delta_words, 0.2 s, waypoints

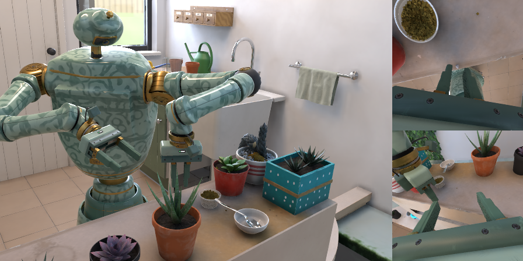R -168 393 838, 81 41 -42, -46 1 -89, 74. L -27 470 878, -1 100 1, -98 -1 -17, 22. Camera 476, 1 33 94, 100 -4 0

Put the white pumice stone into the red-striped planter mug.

R right 0 tipaway 0 L down 7 away 1 ccw 8
